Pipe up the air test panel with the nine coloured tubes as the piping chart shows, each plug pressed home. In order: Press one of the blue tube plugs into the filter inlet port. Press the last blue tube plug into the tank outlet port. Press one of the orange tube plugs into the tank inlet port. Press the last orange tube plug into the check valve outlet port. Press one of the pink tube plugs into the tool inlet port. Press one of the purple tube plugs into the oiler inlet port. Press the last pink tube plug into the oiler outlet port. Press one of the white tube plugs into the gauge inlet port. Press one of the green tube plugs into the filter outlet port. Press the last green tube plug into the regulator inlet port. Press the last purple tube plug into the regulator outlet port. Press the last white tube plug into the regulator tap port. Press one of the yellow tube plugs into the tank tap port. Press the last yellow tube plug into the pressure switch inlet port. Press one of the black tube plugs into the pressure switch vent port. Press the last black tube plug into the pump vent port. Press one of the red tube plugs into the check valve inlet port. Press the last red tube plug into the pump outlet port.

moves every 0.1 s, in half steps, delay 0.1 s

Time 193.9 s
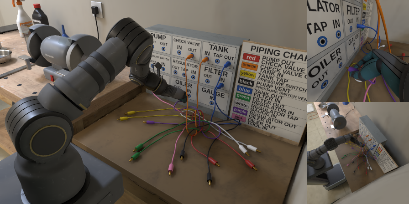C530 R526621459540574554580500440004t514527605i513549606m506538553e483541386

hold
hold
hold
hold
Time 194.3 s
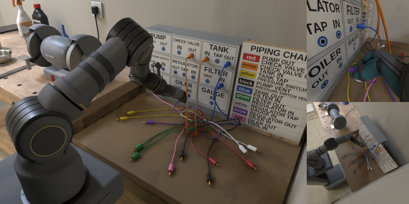C530 R526621459540574554580500440004t513527605i513549606m506538553e483541386

hold
hold
R508500505505500497500
R511500510510498494500
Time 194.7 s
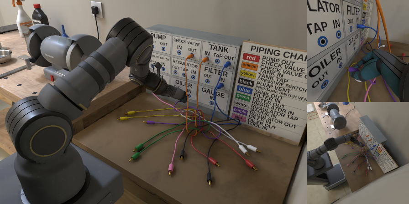C530 R526621459540574554580500440004t513527605i513549606m506538553e483541386

R513500513
R513500513
R511500510502500499500
R510500508t499511496
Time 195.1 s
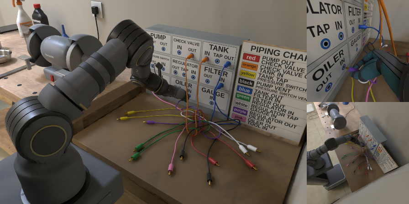C530 R528621462542571557581500441004t513527605i513549606m506538553e483542387

R506502506
R507502503
R506500506
R506498506
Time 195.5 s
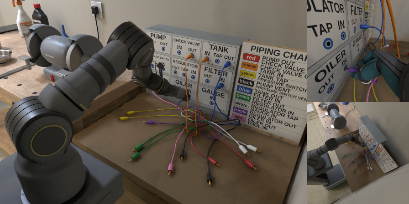C530 R529621462542571557581500441004t511527604i513549606m506538553e484543387

R504498507t501512497i502488496
Rt502514496i502486495
Rt503516495i503484494
Rt503518494i503482493
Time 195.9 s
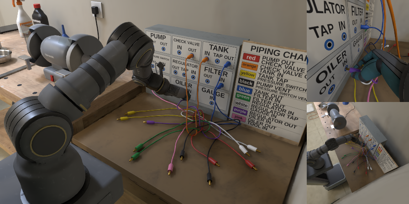C530 R529621463542571557581500441003t510528604i513549606m506538553e483544387

Rt504519493i504480491
R502500503t504521492i504478490
R498500497
R494500490i504479490
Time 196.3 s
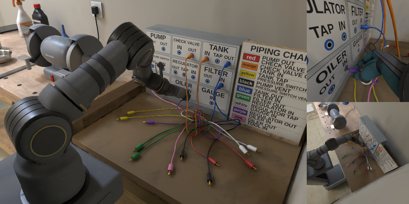C530 R529621463542571557580500441003t510528604i513548606m506538553e483544387

R487500482
R486500478t503516495i502485494
R489500483t503510497i501490497
Rt503511497
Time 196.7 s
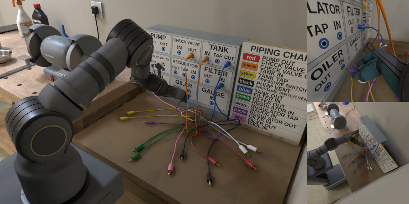C530 R527621460542571557581500441004t511527604i513548606m506538553e483541386

hold
Rt501511497i502489496
hold
hold
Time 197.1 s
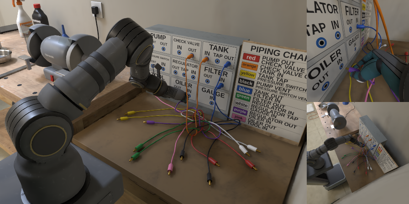C530 R527621459542571557581500441004t512527605i513548606m506538553e483541386

hold
hold
hold
hold
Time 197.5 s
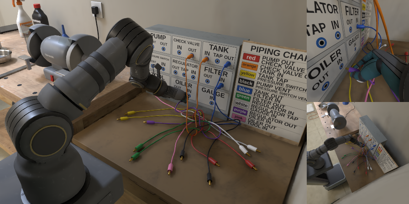C530 R527621459542571557581500441004t512527605i513548606m506538553e483541386

hold
hold
hold
R502496503500504500500
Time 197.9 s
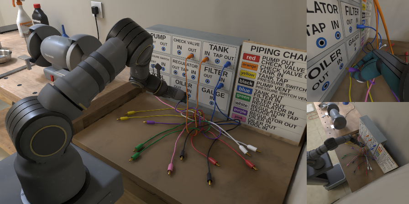C530 R527621459542571557581500441004t512527605i513548606m506538553e483541386

R504494510500506500500
R506494513500506500500
R507496512
R508498509
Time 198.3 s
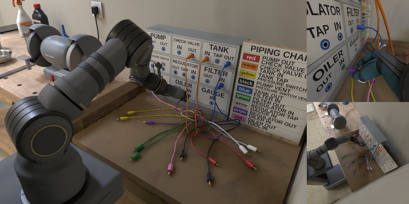C530 R528620461544571556579500438004t512527605i513548606m506538553e483542387

R507498507
R508500505
R507502503
R508502505
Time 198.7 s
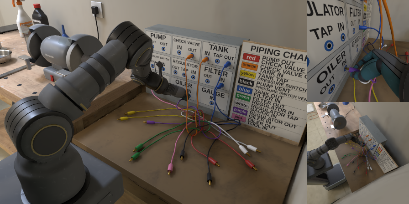C530 R529621462544571556579500438004t512527605i513548606m506538553e483543388

R506498506
R503498505
R502498503
Rt501513496i502489496
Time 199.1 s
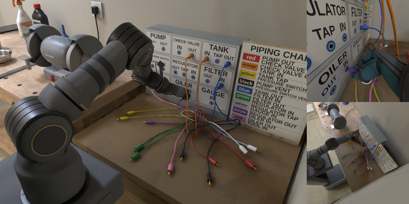C530 R529620463544571556579500438004t511527605i513548606m506538553e483544388

Rt501515495i502487495
Rt502517494i503485494
Rt502518494i503483493
Rt502520493i503481492
